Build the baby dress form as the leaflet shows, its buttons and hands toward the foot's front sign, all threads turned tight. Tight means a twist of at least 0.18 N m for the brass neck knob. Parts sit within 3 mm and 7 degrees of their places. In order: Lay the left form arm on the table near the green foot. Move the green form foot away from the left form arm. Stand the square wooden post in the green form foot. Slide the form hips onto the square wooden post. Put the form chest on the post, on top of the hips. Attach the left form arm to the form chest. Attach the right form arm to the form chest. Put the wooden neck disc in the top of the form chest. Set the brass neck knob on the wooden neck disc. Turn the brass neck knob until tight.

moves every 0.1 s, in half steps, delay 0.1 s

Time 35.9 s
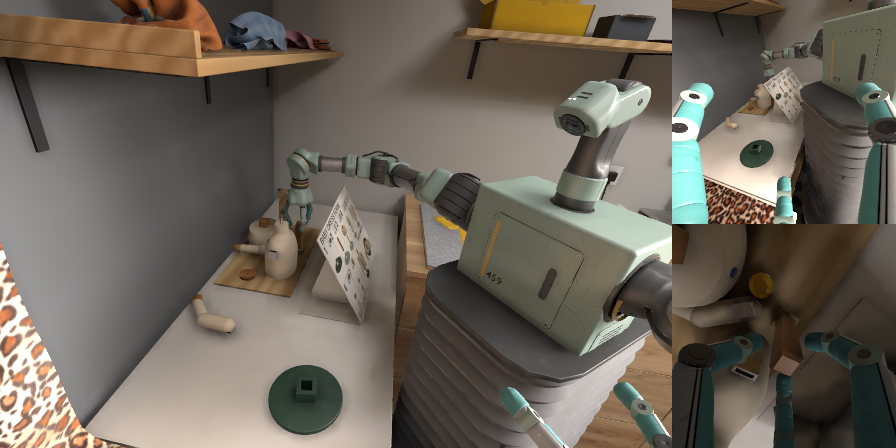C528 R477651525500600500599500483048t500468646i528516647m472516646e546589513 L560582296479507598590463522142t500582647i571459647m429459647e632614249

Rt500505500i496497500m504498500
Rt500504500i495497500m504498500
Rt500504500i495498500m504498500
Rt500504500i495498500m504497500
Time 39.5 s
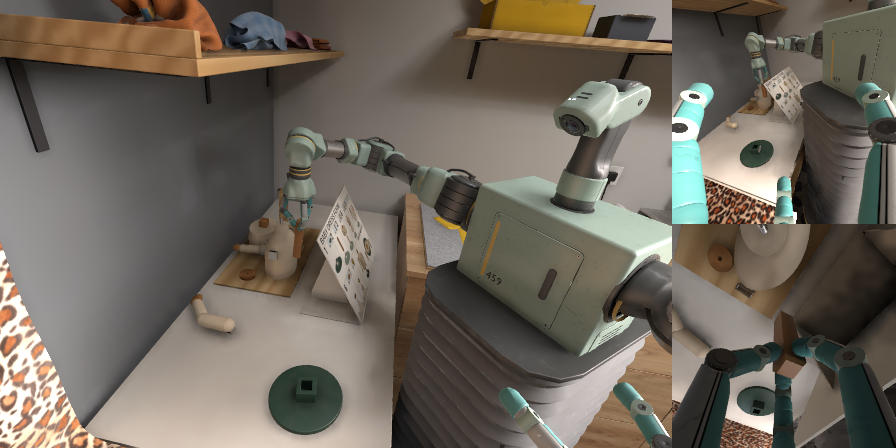C528 R480623470500600501599500489018t500488645i517508645m482509646e539578510 L560582296479507598590463522142t500582647i571459647m429459647e632614249

R476524363498492499500
R482524363497492501500
R489526362497492501500e413478426
R498524361499494502500e417476423
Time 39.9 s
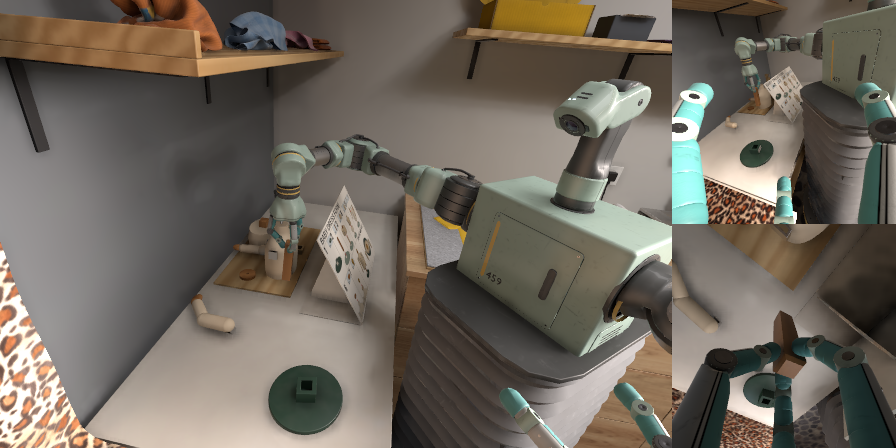C528 R475628446500600501600500493018t500488644i517508646m482509646e523574500 L560582296479507598590462522142t500582647i571459647m429459647e632614249

R507524360500494500500t500507497i484494492m516494492
R517524362499494502500
R526524362498492499500
R534522363
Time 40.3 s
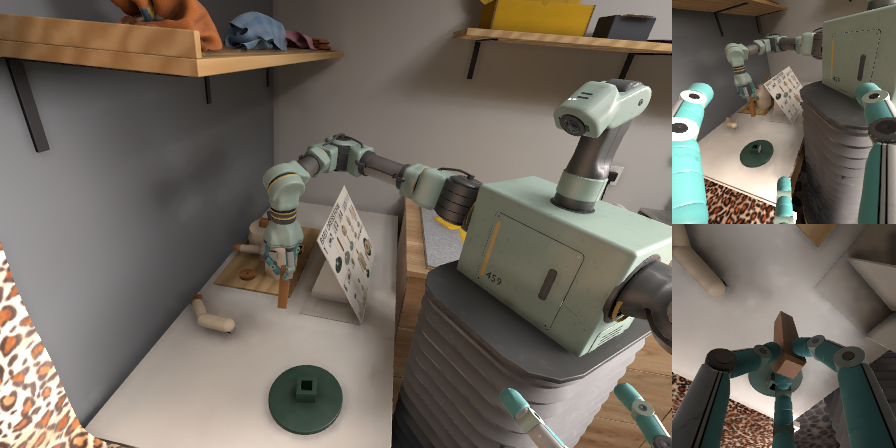C528 R476632422500600501600500497018t500488645i517508646m482509646e509570486 L560582296479507598590463522142t500582647i571459647m429459647e632614249

R541518366498494499500
R549516369499494502500
R555514369499494502500
R560510373499494502500
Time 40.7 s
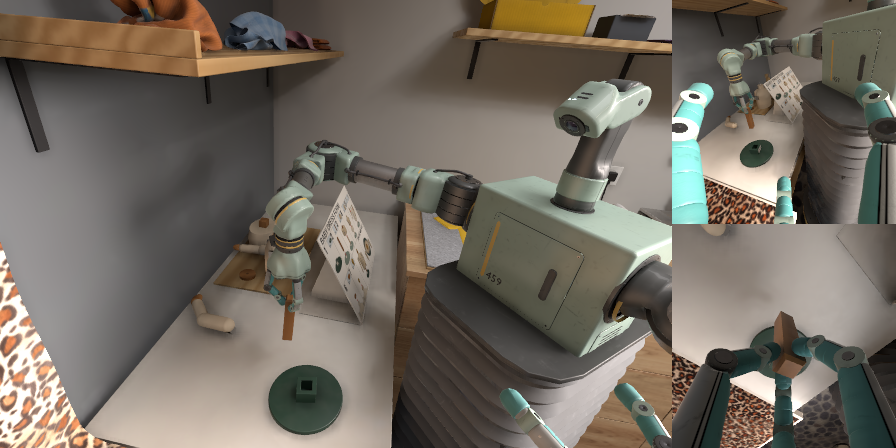C528 R483636398500600501600500501018t500488645i517508646m482509646e497571469 L560582296479507598590463522142t500582647i571459647m429459647e633614249

R560508378
R558506394
R549506412
R532502446
